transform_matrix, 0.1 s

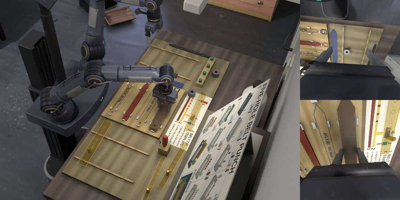R 587 -4 73, 0 0 -100, 100 0 0, 43. L 385 302 198, 0 0 -100, 0 100 0, 110. Base. Camera 1013 -1100 1524, -27 58 -77, 91 42 1
right matrix: 0.002 1.000 0.003 0.587 1.000 -0.002 -0.001 -0.004 -0.001 0.003 -1.000 0.073; gripper: 0.043
left matrix: -1.000 0.000 -0.002 0.385 0.000 1.000 -0.001 0.302 0.002 -0.001 -1.000 0.198; gripper: 0.110
base: 0.000 0.000 0.000

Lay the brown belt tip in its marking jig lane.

right matrix: 0.002 1.000 0.003 0.588 1.000 -0.002 -0.001 -0.004 -0.001 0.003 -1.000 0.064; gripper: 0.039
left matrix: -1.000 0.000 -0.001 0.385 0.000 1.000 0.000 0.302 0.001 0.000 -1.000 0.198
